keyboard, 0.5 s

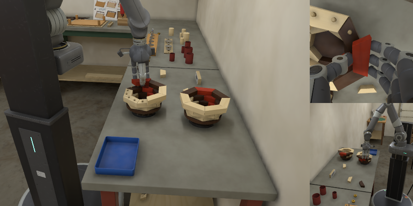R -48 485 1079, 5 100 4, -15 -3 99, 28, tips 0 -27 175, 30 23 178, 0 24 178, -30 24 178. Base. Camera 610, 1 49 87, 100 -3 0

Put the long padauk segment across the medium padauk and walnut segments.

> f11 s1 x15 thumb 0 -1 1
